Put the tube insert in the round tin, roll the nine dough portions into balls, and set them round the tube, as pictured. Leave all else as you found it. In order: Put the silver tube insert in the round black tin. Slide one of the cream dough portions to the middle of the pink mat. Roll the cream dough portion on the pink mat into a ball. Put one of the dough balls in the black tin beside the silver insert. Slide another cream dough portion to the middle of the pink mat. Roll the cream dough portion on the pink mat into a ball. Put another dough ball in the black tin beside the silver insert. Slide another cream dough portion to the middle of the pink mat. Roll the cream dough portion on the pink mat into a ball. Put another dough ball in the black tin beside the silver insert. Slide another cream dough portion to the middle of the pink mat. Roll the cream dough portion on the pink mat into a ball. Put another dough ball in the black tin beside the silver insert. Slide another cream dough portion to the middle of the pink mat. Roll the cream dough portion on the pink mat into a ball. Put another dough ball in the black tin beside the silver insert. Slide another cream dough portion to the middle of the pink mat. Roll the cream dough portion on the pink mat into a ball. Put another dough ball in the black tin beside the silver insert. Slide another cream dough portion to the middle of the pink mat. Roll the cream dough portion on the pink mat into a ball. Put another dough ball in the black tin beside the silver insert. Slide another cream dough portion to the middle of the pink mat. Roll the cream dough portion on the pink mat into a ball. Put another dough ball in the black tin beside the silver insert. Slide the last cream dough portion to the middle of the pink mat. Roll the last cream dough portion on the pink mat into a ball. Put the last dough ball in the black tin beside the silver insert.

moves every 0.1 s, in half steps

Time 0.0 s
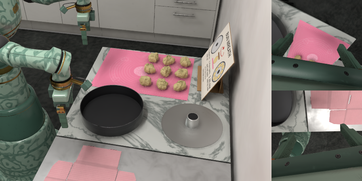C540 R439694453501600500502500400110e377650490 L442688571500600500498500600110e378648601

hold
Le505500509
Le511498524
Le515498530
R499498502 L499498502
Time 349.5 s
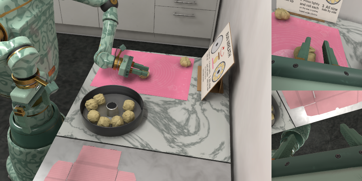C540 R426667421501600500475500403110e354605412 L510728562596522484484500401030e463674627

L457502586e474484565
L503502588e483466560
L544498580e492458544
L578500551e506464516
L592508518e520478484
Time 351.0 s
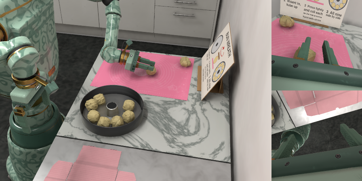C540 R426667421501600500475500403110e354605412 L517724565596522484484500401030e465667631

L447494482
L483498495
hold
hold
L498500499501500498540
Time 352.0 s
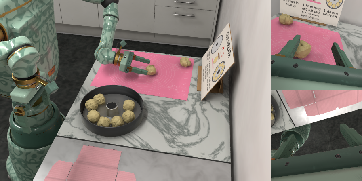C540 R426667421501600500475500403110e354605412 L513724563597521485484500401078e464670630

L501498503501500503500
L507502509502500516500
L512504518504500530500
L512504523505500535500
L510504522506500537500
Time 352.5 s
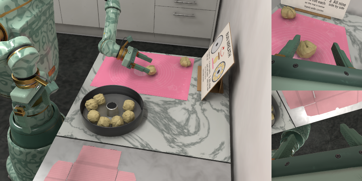C540 R426666421501600500475500403110e354605412 L515725567590541486484500401078e465662634

L509508519506500537500e509446515
L507510518507500535500
L508514517507500535500
L505518513506500537500
L503522508506500537500
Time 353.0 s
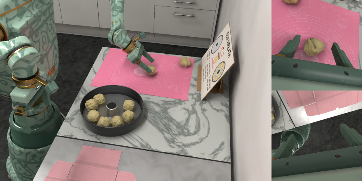C540 R426667421501600500475500403110e354605412 L517729571571570488484500401078e467650637

L500524504506500537500
L499528502507498535500
L500530500507498535500
L497530501507500535500e512496477
L497524501504500532500
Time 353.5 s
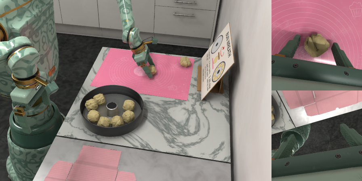C540 R426667421501600500475500403110e354605412 L517736572547588493484500401078e471646631

L497514501502500520500
hold
hold
hold
L498500499500500500464
hold
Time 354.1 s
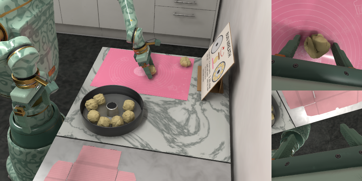C540 R426666421501600500475500403110e354605412 L517738572539592494484500401066e472645629

hold
hold
L498496499
L494478493500498500500
L485456485500496500500
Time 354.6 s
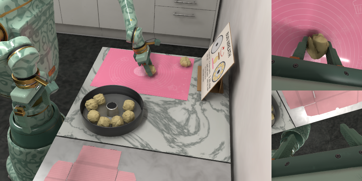C540 R426667421501600500475500403110e354605412 L516736571538592494485500401043e472644629

L472440469500492500500
L459436454500488500500
L449444441500486500500
L443456434500486500500
L438472430502486501500
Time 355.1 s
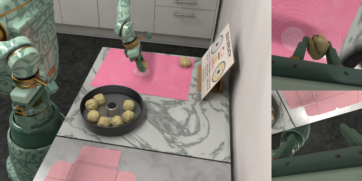C540 R426667421501600500475500403110e354605412 L505722558539592497495499400042e475636622

L435486429502486501500
L436492427500486500500
L436494427500486500500
L436496427500486500500
L436496427500486500500
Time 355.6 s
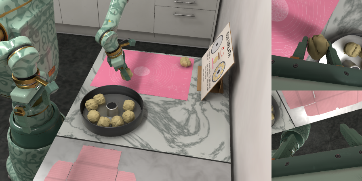C540 R426666421501600500475500403110e354605412 L487719538539592503509500400042e479634598

L435498429500486500500
L436506431500488500500
L451534446500492500500
L470562468499496502500
L487566486499498502500
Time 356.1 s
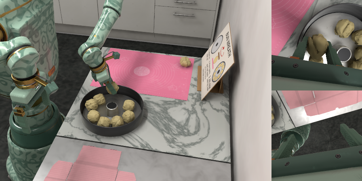C540 R426667421501600500475500403110e354605412 L473727522538592507518500402042e475640576

L496554498
L497538501
L499524502
L499510502
hold
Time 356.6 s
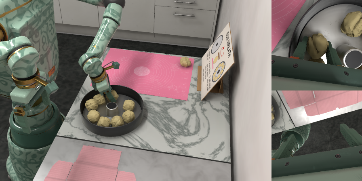C540 R426667421501600500475500403110e354605412 L473736522538592508519500402042e474647574

L500500500
hold
L500500500500500500514
hold
hold
hold
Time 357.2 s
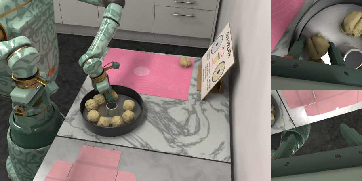C540 R426667421501600500475500403110e354605412 L473736522538592507519500402056e474647574

L499496502
L499486502
L500474500
L500458500
L500446500
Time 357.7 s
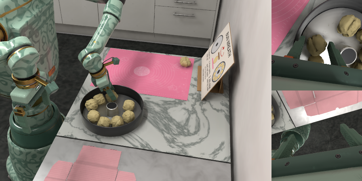C540 R426667421501600500475500403110e354605412 L473729522538592507519500402056e475643575

L500444500
L499448502
L500468500
L500488500
hold
hold
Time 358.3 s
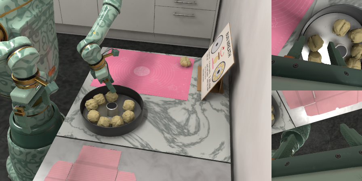C540 R426667421501600500475500403110e354605412 L473720522538592507519500402056e475635576

L518498519501502494527
L540496539500504489500
L561494556499508487500
L572492566499510482500
L574492571500508480500
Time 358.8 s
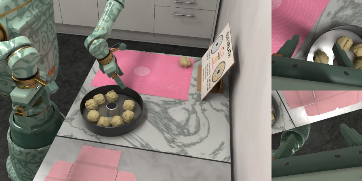C540 R426667421501600500475500403110e354605412 L483719531546589505514499401083e478633589

L574492571502508481500
L575492569501510483500
L577494570499510482500
L576496572500510480500e489522591
L574498571502510481500e482536597
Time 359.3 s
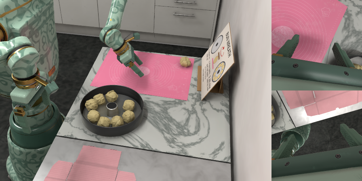C540 R426667421501600500475500403110e354605412 L506718552562578500504497400083e477635612

L574502571502510481500e477538590
L576504572500508480500
L574506571500508480500e472524571
L575508569500510480500e471528564
L575512569500510480500
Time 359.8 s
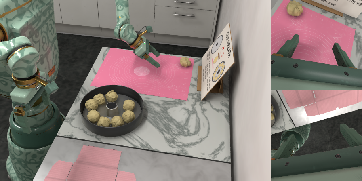C540 R426667421501600500475500403110e354605412 L527719571575566495495498400083e470643633

L573512568500510480500
L573514568500510480500
L569514567499510482500
L560512558498508484500
L547510544499506487500
